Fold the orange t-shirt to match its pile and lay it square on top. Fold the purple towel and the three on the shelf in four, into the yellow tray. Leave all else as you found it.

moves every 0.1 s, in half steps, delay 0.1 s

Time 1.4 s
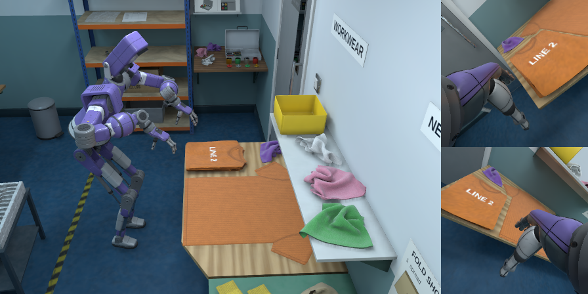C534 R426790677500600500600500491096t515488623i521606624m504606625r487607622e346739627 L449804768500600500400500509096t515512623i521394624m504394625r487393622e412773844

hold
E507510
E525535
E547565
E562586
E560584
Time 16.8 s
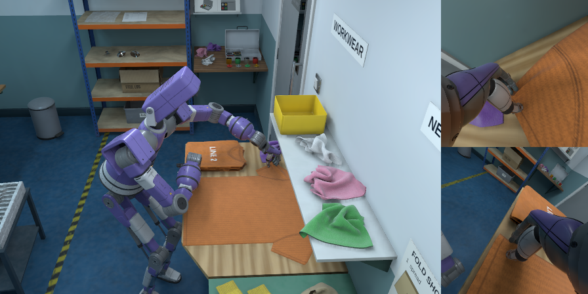C534 R464836675500600500495500600020t515522625i521554626m504559626r488559622e451803581 L579836705500600500408500461029t515478625i521433626m504434625r488434622e493765731

Rm500494500r500494500 Lt500493499i500506500m500505500r500505500
Rm500494500r500494500 Lt500493499i500506500m500505500r500505500
Rm500494500r500494500 Lt500493500i500506500m500505500r500505500
Rm500494500r500495500 Li500506500m500505500r500505500
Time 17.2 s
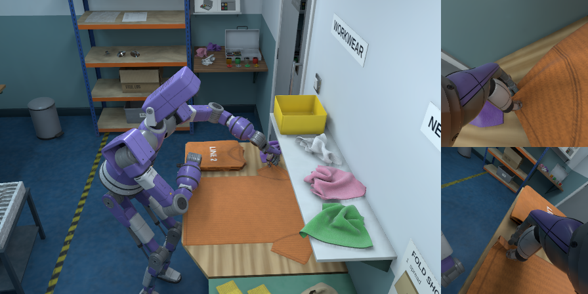C534 R464836675500600500495500600013t515522625i521547625m504552626r487551622e451803581 L579836705500600500408500461017t515472624i521440626m504440625r488441622e493765731

Rt501515498i499497499m500497499 Lt500494500i500506500m500505500r500505500
Rt503531491i498487494m501494496 Lt500492499i500506500m500505500r500505500
Rt505544482i497480489m501490493 Lt500492499i500507499m500505500r500505500
Rt505540481i497479488m501489494 Lt500492499i500507499m500505500r500506500
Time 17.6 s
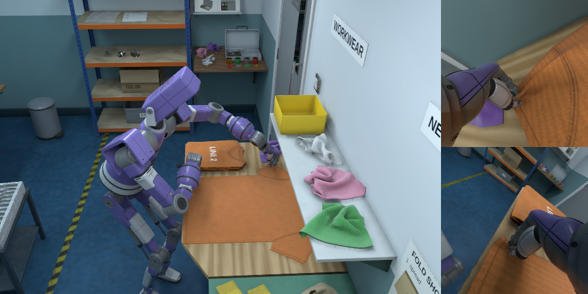C534 R464836675500600500495500600000t515532624i521545624m505546624r488547622e451803581 L579836705500600500408500461006t516467625i521446626m504446625r488447622e493765731

Rt505539481 Lt499495500i500506499m500505500r500506500
Rt505539480m501490495 Lt499498499m500506500
Rt506540480 Lt500485496i499508498m500504498
Lt503468487i498515493m501509495
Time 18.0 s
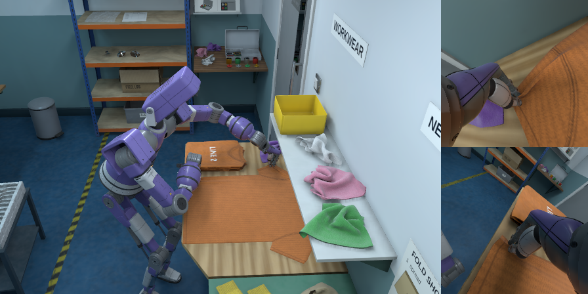C534 R464836675500600500495500600000t515534624i521546624m504545624r488547622e451803580 L579836705500600500408500461002t516468626i521451625m504450626r488453622e493765731

Rt506540479 Lt505455477i497523488m501512492
Lt505455475i497525487
R502508498
hold
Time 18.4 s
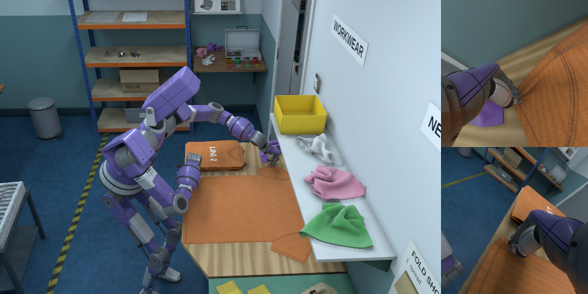C534 R464836675500600500495500600000t515534624i521546624m504545624r488547622e450803580 L579836705500600500408500461000t517465625i521451625m508450626r488454622e493765731

hold
R502508496
hold
hold
R502508496 L498510500
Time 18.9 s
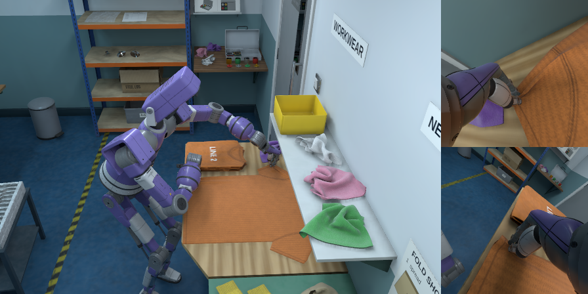C534 R464836674500600500495500600000t515534624i521546624m504545624r488547622e450803580 L579836705500600500408500461000t517465625i521451625m509450626r488454622e493765731

hold
R501510494
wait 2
R501510494
hold
